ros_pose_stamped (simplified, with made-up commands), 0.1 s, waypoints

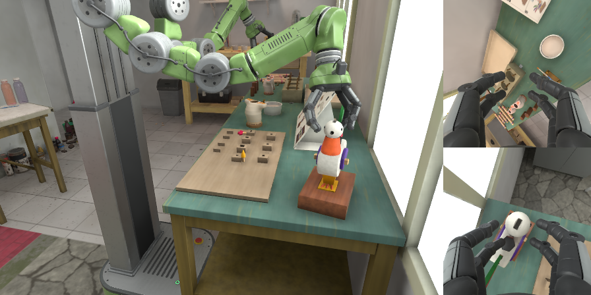R 669 -189 226, 13 -39 -91, -95 -31 0, 62, tips 19 -37 146, 18 40 146, -18 30 146, -18 -30 146. L 387 626 321, 49 30 -82, -70 -43 -57, 40, tips 18 28 146, 18 -28 147, -18 -28 146, -18 28 146. Base. Camera 611 -918 490, -27 87 -41, 96 28 -4
right_pose: {position: {x: 0.6685, y: -0.1888, z: 0.2263}, orientation: {x: 0.789, y: -0.576, z: 0.171, w: 0.124}}
right_gripper: {position: 0.0615}
right_thumb: {thumb_x: 0.0187, thumb_y: -0.0375, thumb_z: 0.1460}
right_index: {index_x: 0.0184, index_y: 0.0401, index_z: 0.1464}
right_middle: {middle_x: -0.0184, middle_y: 0.0303, middle_z: 0.1456}
right_ring: {ring_x: -0.0184, ring_y: -0.0299, ring_z: 0.1457}
left_pose: {position: {x: 0.3869, y: 0.6262, z: 0.3208}, orientation: {x: -0.834, y: 0.464, z: -0.147, w: 0.261}}
left_gripper: {position: 0.0397}
left_thumb: {thumb_x: 0.0183, thumb_y: 0.0279, thumb_z: 0.1463}
left_index: {index_x: 0.0184, index_y: -0.0278, index_z: 0.1467}
left_middle: {middle_x: -0.0184, middle_y: -0.0277, middle_z: 0.1461}
left_ring: {ring_x: -0.0184, ring_y: 0.0281, ring_z: 0.1464}
base: {forward: 0.0000, left: 0.0000, turn_left: 0.000}

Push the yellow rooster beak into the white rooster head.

right_pose: {position: {x: 0.6685, y: -0.1888, z: 0.2263}, orientation: {x: 0.790, y: -0.576, z: 0.168, w: 0.123}}
right_gripper: {position: 0.0577}
right_thumb: {thumb_x: 0.0187, thumb_y: -0.0368, thumb_z: 0.1470}
right_index: {index_x: 0.0184, index_y: 0.0375, index_z: 0.1465}
right_middle: {middle_x: -0.0184, middle_y: 0.0349, middle_z: 0.1460}
right_ring: {ring_x: -0.0184, ring_y: -0.0362, ring_z: 0.1463}
left_pose: {position: {x: 0.3876, y: 0.6251, z: 0.3207}, orientation: {x: -0.834, y: 0.464, z: -0.146, w: 0.262}}
left_gripper: {position: 0.0401}
left_thumb: {thumb_x: 0.0183, thumb_y: 0.0280, thumb_z: 0.1463}
left_index: {index_x: 0.0184, index_y: -0.0284, index_z: 0.1466}
left_middle: {middle_x: -0.0184, middle_y: -0.0278, middle_z: 0.1461}
left_ring: {ring_x: -0.0184, ring_y: 0.0282, ring_z: 0.1464}
base: {forward: 0.0006, left: 0.0000, turn_left: 0.000}
